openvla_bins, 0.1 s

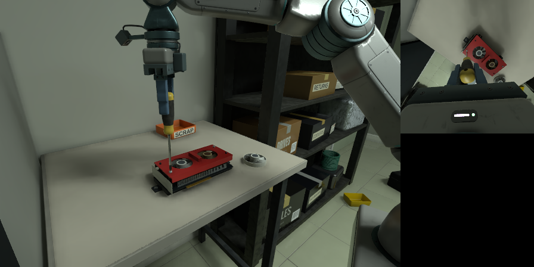R -75 -60 470, 1 94 34, 14 -34 93, 31. Base. Camera 332, 0 -94 -35

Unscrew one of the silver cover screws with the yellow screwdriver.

128 128 128 128 152 138 1 128 128 128
